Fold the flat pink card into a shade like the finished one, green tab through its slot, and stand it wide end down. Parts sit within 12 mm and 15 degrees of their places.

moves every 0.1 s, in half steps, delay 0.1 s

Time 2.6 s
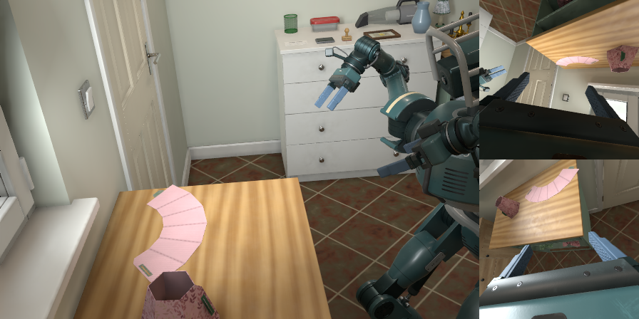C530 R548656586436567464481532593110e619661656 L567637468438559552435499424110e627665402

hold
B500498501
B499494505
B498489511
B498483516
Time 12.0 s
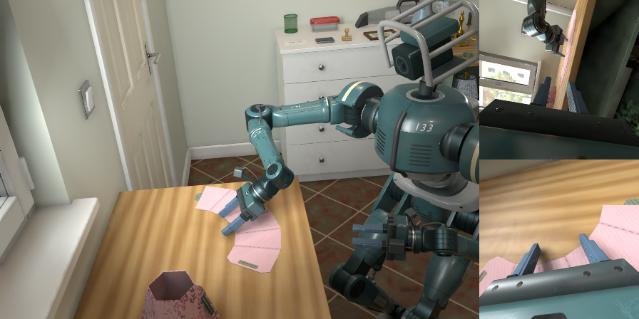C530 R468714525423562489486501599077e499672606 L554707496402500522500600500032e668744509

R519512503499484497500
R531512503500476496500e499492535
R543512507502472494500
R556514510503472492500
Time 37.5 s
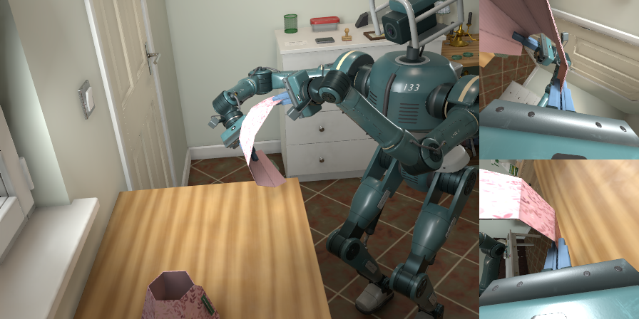C530 R495682558537556426425565511001e503662668 L511633554442540572463409520001e598663516

hold
R500502500
R500500500500500500500 L499502497
R500500500
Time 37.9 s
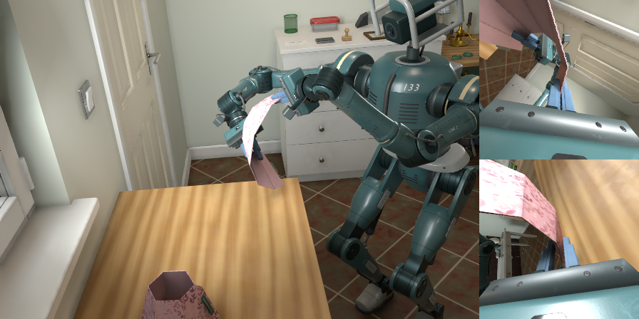C530 R496683559535557426422561510022e503662670 L511632554447542574459411520001e597659518

hold
R501502503
R508510513508494498500
R518520524517488499500
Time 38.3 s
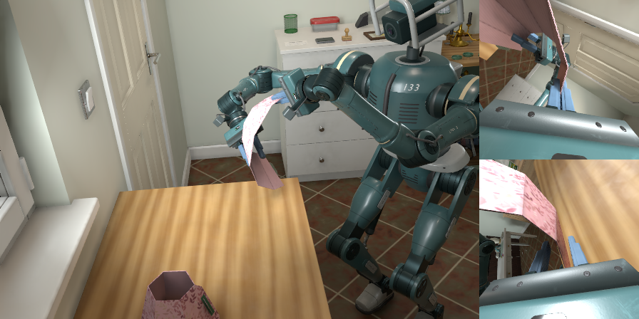C530 R496683559535557426422561510035e503662670 L511632554447542574459411520001e597659517

R523524531523484498500
R524524537524482496500
R520520535522482495500e497486491
R516516530521484497500
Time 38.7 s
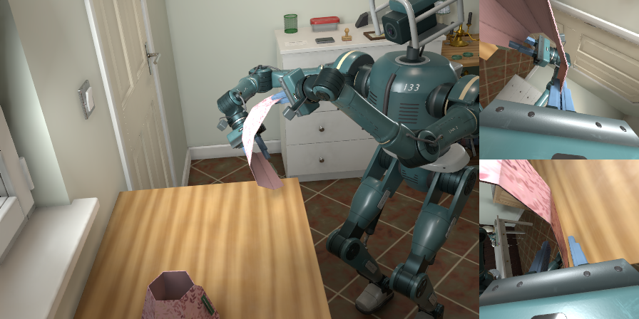C530 R501689566545568442422561510035e503660669 L511632554447542574459411520001e597659517

R510508518513490499500
hold
hold
R500500500
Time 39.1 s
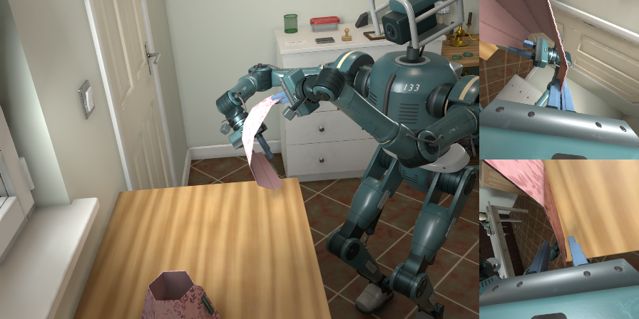C530 R503690570549571450421561510035e502659668 L511632554447542574459411520001e597659517

R500500500500500500478
R496504500500498504500
R494506498497498508469
R496502500
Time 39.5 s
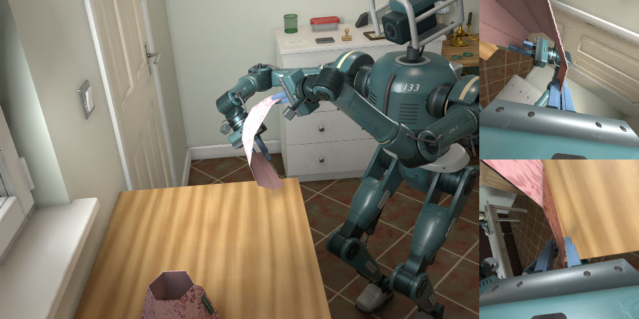C530 R502691570548572450420559509017e502659668 L511632554447542574459411520001e597659517

R497500501
hold
hold
R500500500502502497500 L501502503499500502500
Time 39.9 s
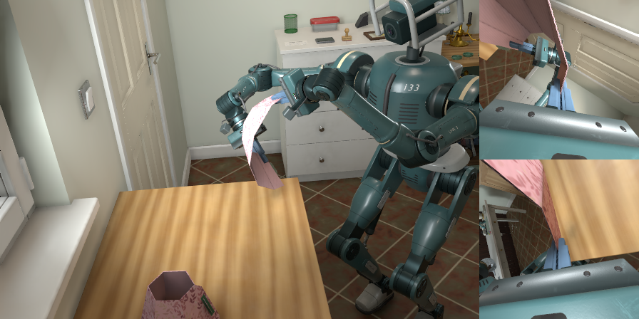C530 R502691570547572449419558509001e502659668 L511632554446542574459411520001e597659517

R503498499504504491500 L501504506497498505500
R504496500506506480500 L502510508492498512500
R504492500507510474500 L503514514491498518500
R504490500510512470500 L504516517490496520500
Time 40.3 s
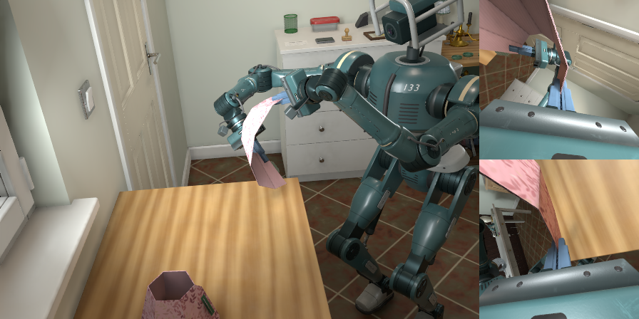C530 R502690570554568449428568515001e502660667 L511634556441540570466409523001e598664516

R507490500511510469500 L504516517488496518500
R507490500511510469500 L505516515485498519500
R507490500511510469500 L505518515485498519500
R506488502513510468500 L505518518485498519500
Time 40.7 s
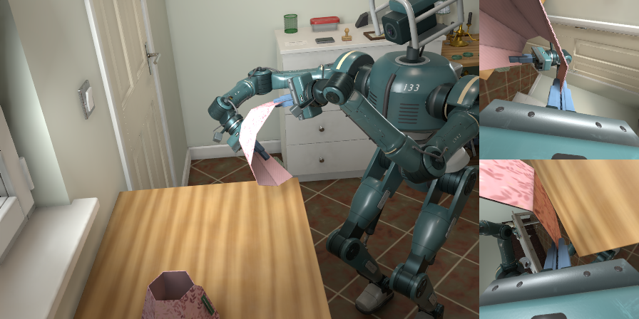C530 R504688570564558450446580525001e502661665 L512637559434538565478408531001e601669514

R504488500513510468500 L504518517485498519500
R504488500512510470500 L505518515485500519500
R504488500512510470500 L505518515484500518500e509528501
R506488502515508469500 L506518516483500520500
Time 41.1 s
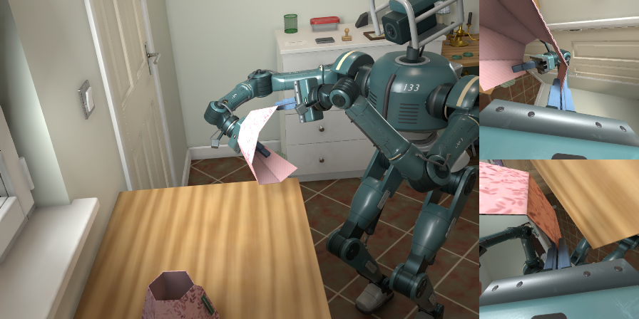C530 R505685570574545449471588537001e502663663 L513641563426534559493410542001e604677513

R503488502515508469500 L506518516483500520500
R504488500515508469500 L505520515482500517500
R503486502516508468500 L505520515482502517500
R505486503516506468500 L506520516481502519500
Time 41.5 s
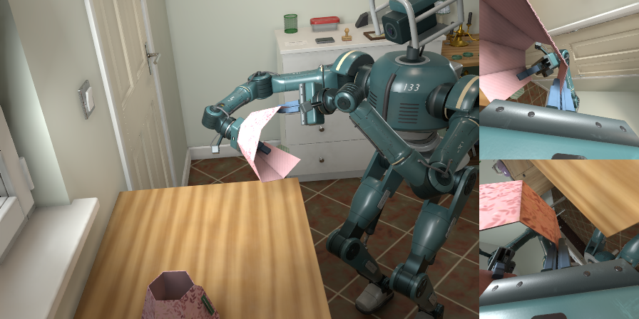C530 R506682570579534449492588547001e502664662 L514645565422531554503415553001e606681513

R503486502515506469500 L506520516481502519500
R503486502515506469500 L506518516481502519500
R504486505517506470500 L505518515479504517500
R504486505518506469500 L506518513479504517500
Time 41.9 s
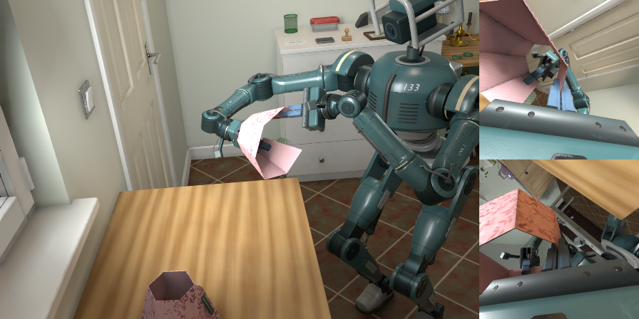C530 R506679571583520449517579559001e502666662 L515650569417526549517427567001e609686512

R504486505518504469500 L507520514481504519500
R502488504517504470500 L506520513482504517500
R502488504515504474500e500496504 L506516513483504515500
R502490504511502479500e501496506 L505512510485504512500
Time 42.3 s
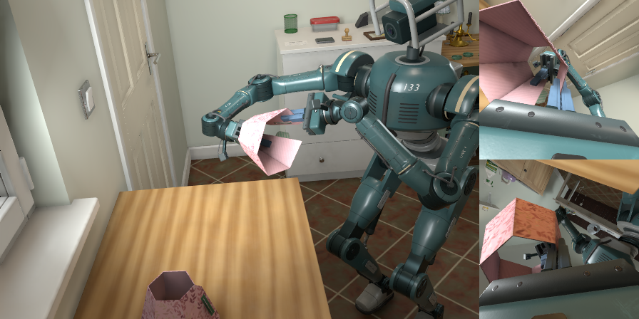C530 R507676572585510448534566567001e502667663 L516654572415523547526439575001e611688512

R501494503509500487500 L504506505490502508500
hold
R500500500 L502502501
R500500500498500499500
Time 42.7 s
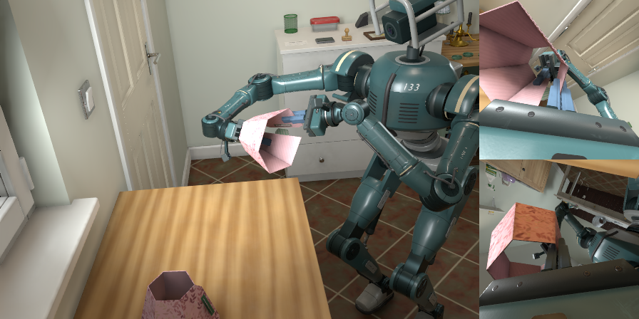C530 R507675572585506448539559570001e502666664 L516655573414522547529445579001e613690512

hold
hold
R502496504500498496500
R503492507500496493500
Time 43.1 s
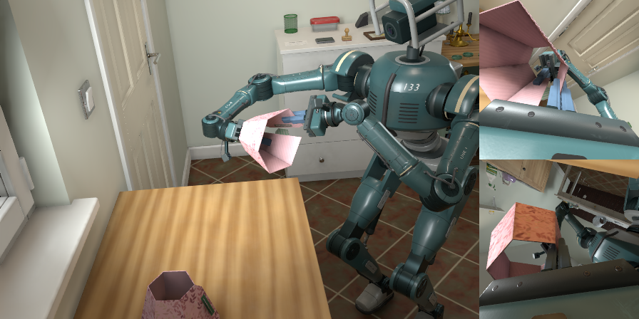C530 R507675573585505448540559570001e502666664 L517655573414522547529445578001e613690512

R503490507499494494500
R504492505499496494500
R502492504499496494500
R502494504498496496500
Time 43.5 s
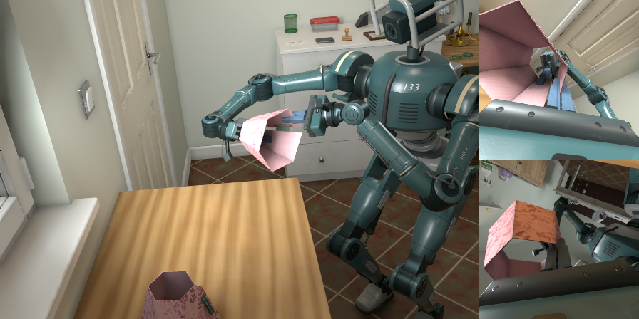C530 R508673574587501451539558571001e502667664 L517655573414522547529445578001e613690512

R502494504500498496500
R502494504504498493500
R501496503503498495500
hold
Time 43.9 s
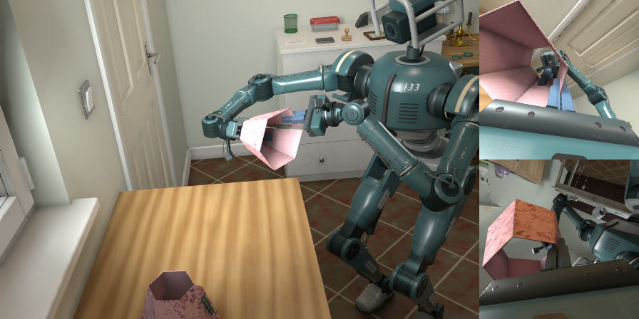C530 R509672575588499452540556573001e502667664 L517655573414521547529445578001e613690512

hold
R502500504506498494500
R503500507513496492500
R503500507514494490500
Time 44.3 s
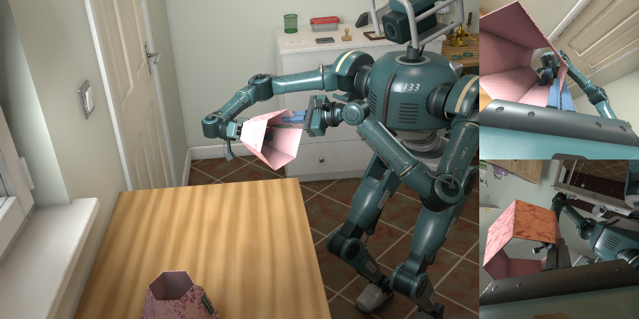C530 R509672575588499453541551576001e502666664 L517655573414522547529445578001e613690512

R503498507514496490500
R503498507514496490500
R503498507513496492500
R502496504507496493500
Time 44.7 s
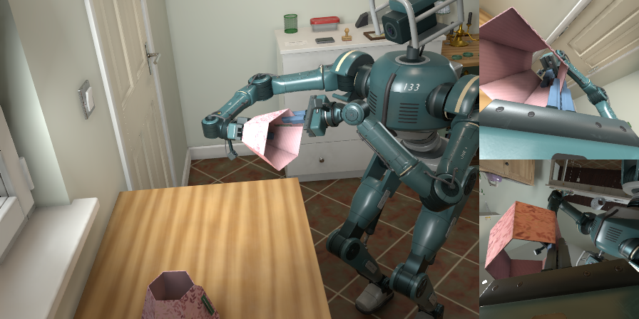C530 R510671577590498456541540582001e502666664 L517655573414522547529445578001e613690512

R502494504
R501494503498498496500 L500498500499502502500
R501494503498498496500 L500500500
hold
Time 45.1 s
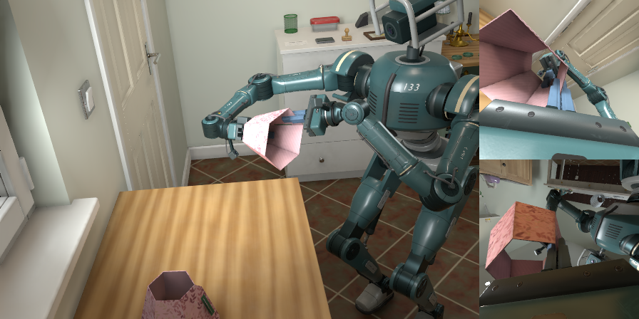C530 R510671577590497456541539582001e502666664 L517655573414522547529445578001e612689512

hold
hold
L500504500499500502523
hold
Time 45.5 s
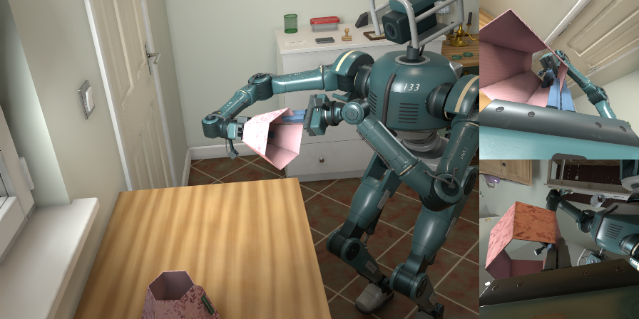C530 R510671577590497456541539582001e502666664 L517655573414522547529445578001e612689512

hold
hold
hold
R500500500
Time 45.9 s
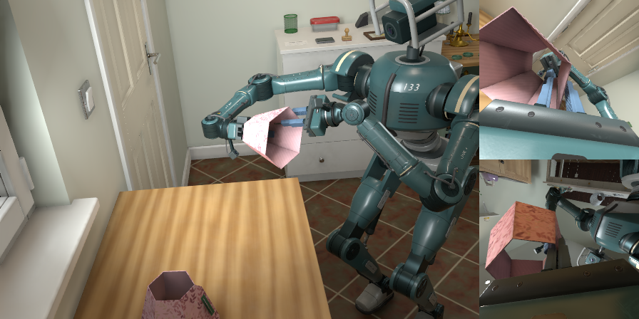C530 R510670577590495457541539582001e502666664 L517655573414521547529446579024e613690512

L501500498
R493502503 L509498494
R486504507 L518494490
R477506509501500503500 L531492482
R473510509503500507500 L544488476500500500506
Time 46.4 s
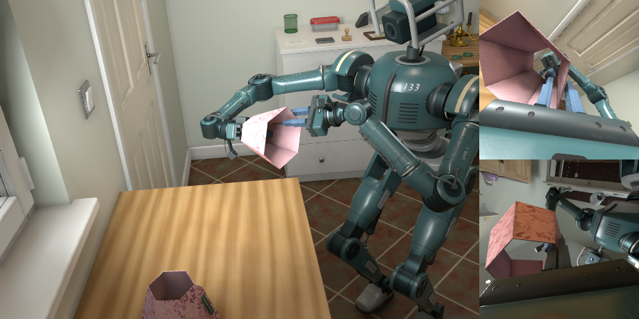C530 R508671578590495457541539582001e502666663 L520654571414521547529446579024e616690510

R479510499506502516500 L554484468e541504477
R487506487511502524500 L558484462500500500521
R493504481512502529500 L562482452
R496506476511504531500 L562482445500500500525
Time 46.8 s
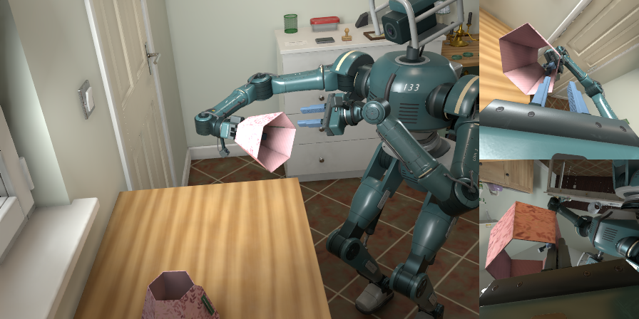C530 R504673578590507456538539584001e502664661 L530652565414521546529446579039e623690505

R496508476513502532500 L562482445
R495508478513500532500 L557482449500500500515
R493508478513500532500 L542486461
R493510481513500532500 L526492474
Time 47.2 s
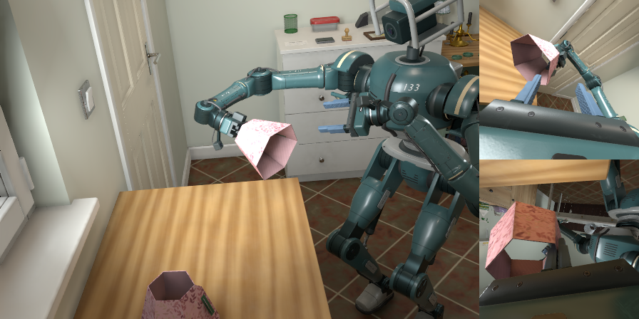C530 R503674572584532457529540587001e502658657 L544648553414521546529446579070e639688499

R492510483512498534500 L510496488
R492510483512496534500e502464475 L502498497
R491510485513494532500e504464472
R492512487514494530500
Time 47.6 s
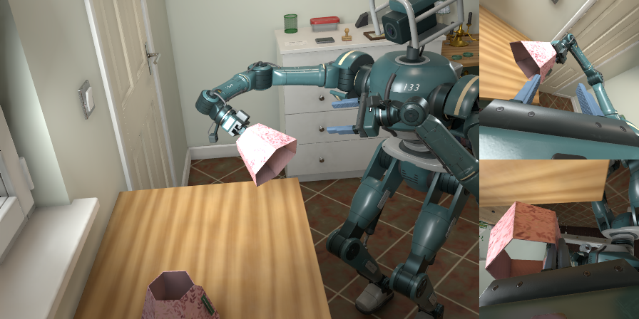C530 R502677568572559463516537592001e502649651 L547646549414521546529446579070e643687498

R490512489514494530500
R489510488514494530500 L500500500
R489512491516492530500
R488514492518490528500
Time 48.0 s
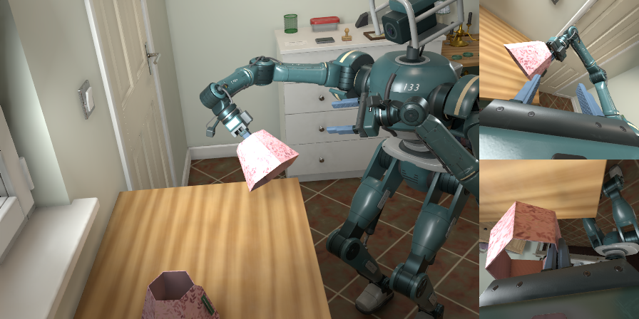C530 R500679565557578474504529596001e504643645 L547647549414521546529446579070e643687498

R487514494518490528500
R486512496518492528500
R488510497518492528500
R487512499520490527500
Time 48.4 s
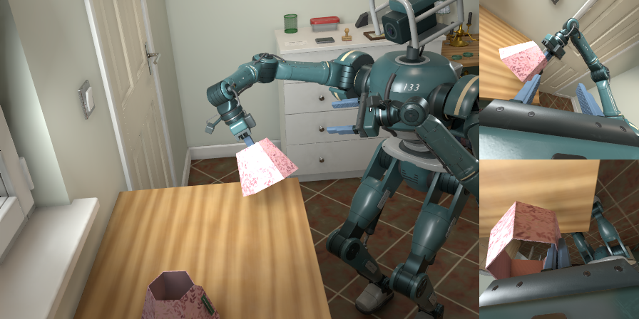C530 R497682564543590487493517598001e506640639 L547647549414521546529446579070e643687498

R486510500521490526500
R486512500521492523500
R486514503521492523500
R485516505524492522500
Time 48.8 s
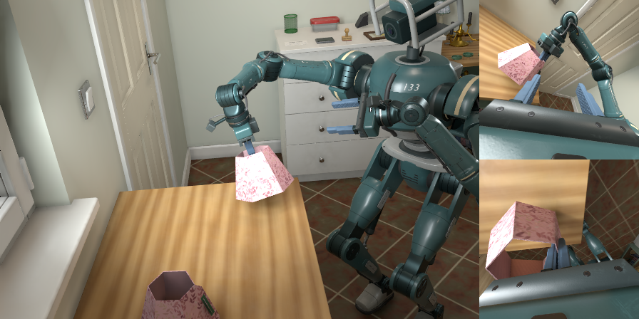C530 R494685564524597504485500599001e509636631 L547647549414521546529446579070e643687498

R485516505524494522500
R485516505522494521500
R490512505518496516500
R493510503512498510500
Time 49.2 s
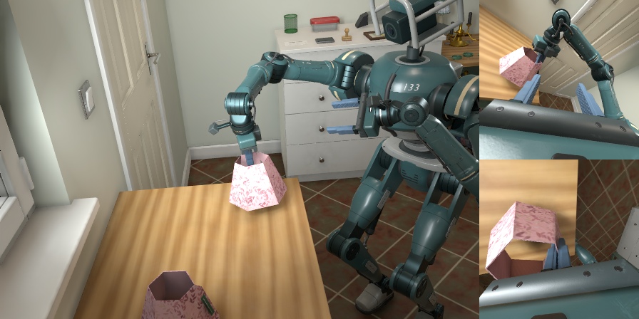C530 R491689565505597524481478596001e513635623 L547647549414521546529446579070e643687498

hold
hold
hold
R503512499499500502500
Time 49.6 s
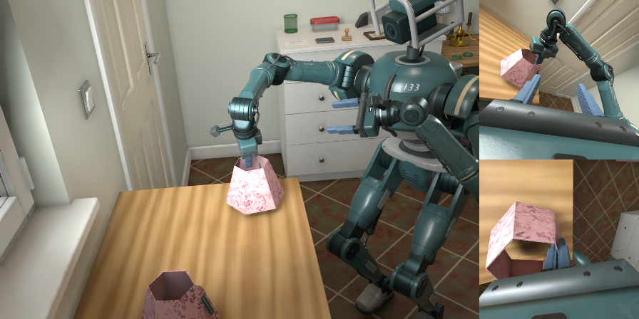C530 R490690565502596527482473595001e513635622 L547647549414521546529446579070e643687498

R503522499500500504500
R503524499
R503518499
R500512500
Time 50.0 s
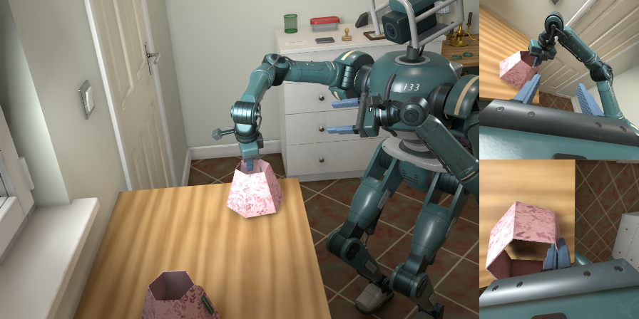C530 R491694565500596527482473595001e513636622 L547647549414521546529446579070e643687498

R500508500501500503500
R500504500
R500500500500500500500
hold
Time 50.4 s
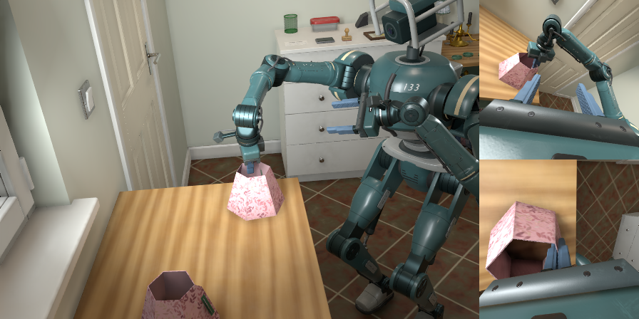C530 R491695565499596528482473595001e513637622 L547647549414521546529446579070e643687498

hold
R500500500500500500517
hold
hold
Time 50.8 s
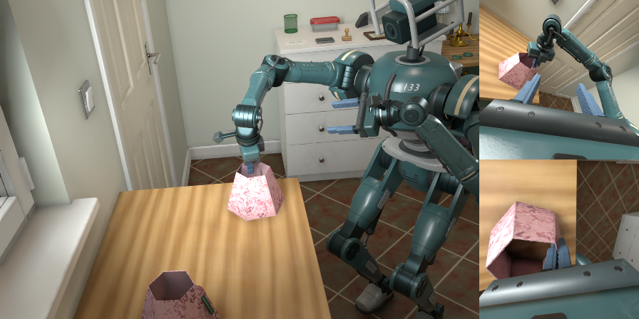C530 R491695565500596528482473595006e513637622 L547647549414521546529446579070e643687498

hold
R501494498
R500486496
R501472491
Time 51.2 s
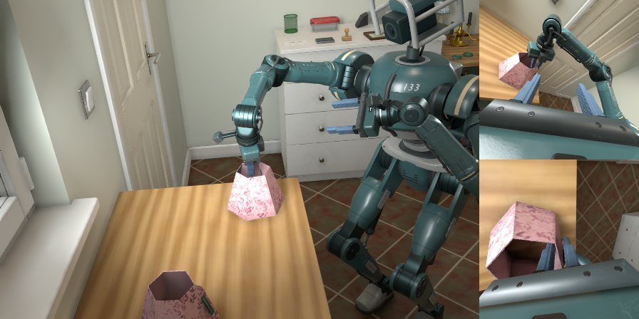C530 R491695565500596528482473595017e513637622 L547647549414521546529446579070e643687498

R501456487
R502444494500500500513
R501440510
R500444533500500500537e500460533
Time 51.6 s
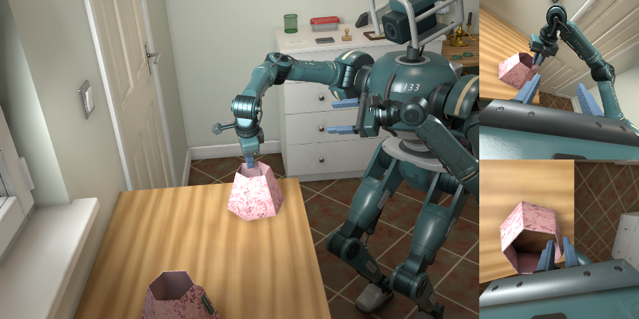C530 R491686563499596528482473595021e515634620 L547647549414521546529446579070e643687498

R501446558e490456560
R500456562500500500531
R500470548
R501484527
